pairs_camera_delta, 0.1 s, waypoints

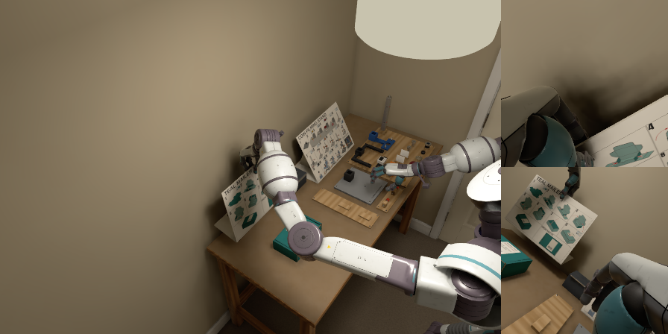R 630 82 1803, -31 58 75, -86 -50 4, 60, tips 21 18 153, 30 98 155, 5 98 154. L 16 11 1697, 14 76 63, 79 30 -53, 0, tips 21 -50 153, 28 -67 154, 6 -68 154. Base. Camera 1493, -8 -74 -66

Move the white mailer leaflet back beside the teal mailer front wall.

R: position x=+0 y=+0 z=-1 rotation rx=+0.1 ry=+0.0 rz=+0.6 grip=-1 thumb thumb_x=+0 thumb_y=+0 thumb_z=+0 index index_x=+0 index_y=+0 index_z=+0 | L: position x=+3 y=-11 z=-15 rotation rx=-0.4 ry=+0.2 rz=+0.1 thumb thumb_x=+5 thumb_y=-32 thumb_z=-15 index index_x=+1 index_y=+20 index_z=-10 middle middle_x=+0 middle_y=+10 middle_z=-5 | base forward=+0 left=+0 turn_left=+0.0
